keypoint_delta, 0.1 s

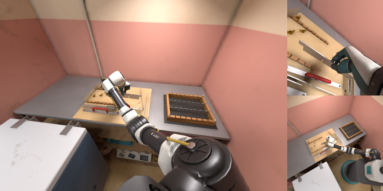R -148 501 629, 0 100 0, 13 0 99, 0, tips 15 40 125, 24 54 126, 6 54 126, -10 42 57, -22 41 52. Base. Head -45 38. Camera 630, 1 64 77, 100 -2 0

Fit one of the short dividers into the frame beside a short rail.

R500485500500500499500500499t500508498i499497499m500495498r500500500l501499501 B500500500
